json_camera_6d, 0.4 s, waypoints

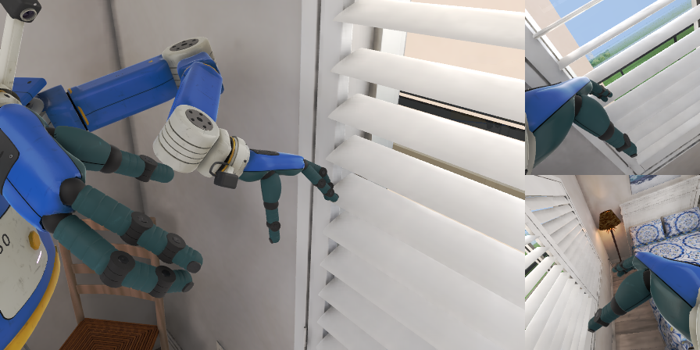R -71 29 340, 79 33 51, 29 53 -80, 96, tips 15 -12 123, 21 106 124, 4 106 125. L 64 62 703, 41 84 36, -79 52 -33, 96, tips 15 12 123, 21 -106 124, 4 -106 125. Camera 1772, -2 -89 -46
{"right": {"position": [-0.071, 0.029, 0.340], "rotation": [0.537, -0.781, -0.318, 0.295, 0.527, -0.797], "gripper": 0.096, "thumb": [0.015, -0.012, 0.123], "index": [0.021, 0.106, 0.124], "middle": [0.004, 0.106, 0.125]}, "left": {"position": [0.064, 0.062, 0.703], "rotation": [0.465, 0.152, -0.872, -0.787, 0.522, -0.329], "gripper": 0.096, "thumb": [0.015, 0.012, 0.123], "index": [0.021, -0.106, 0.124], "middle": [0.004, -0.106, 0.125]}}

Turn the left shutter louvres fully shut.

{"right": {"position": [-0.071, 0.028, 0.340], "rotation": [0.536, -0.782, -0.317, 0.296, 0.526, -0.797], "gripper": 0.096, "thumb": [0.015, -0.012, 0.123], "index": [0.021, 0.106, 0.124], "middle": [0.004, 0.106, 0.125]}, "left": {"position": [0.121, 0.099, 0.688], "rotation": [0.331, 0.381, -0.863, -0.831, 0.551, -0.076], "gripper": 0.096, "thumb": [0.015, 0.012, 0.123], "index": [0.021, -0.106, 0.124], "middle": [0.004, -0.106, 0.125]}}
